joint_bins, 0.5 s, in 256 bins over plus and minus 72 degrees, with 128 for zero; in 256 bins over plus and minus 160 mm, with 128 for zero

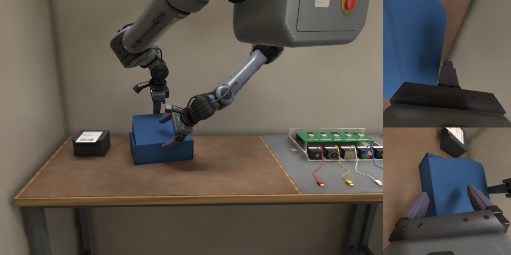R joints 56 5 -120 87 15 -63 -150, 439 131 114, 73 31 -61, 68 -23 70, 94. L joints 56 13 -67 58 -54 -38 0, 636 59 139, 35 -12 -93, 88 -29 37, 0. Torso joints 629. Base. Camera -525 666 522, 78 -53 -33, -56 -83 1

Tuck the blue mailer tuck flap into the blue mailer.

128 128 128 126 127 130 129 255 127 129 129 130 123 127 131 0 128 128 128 128
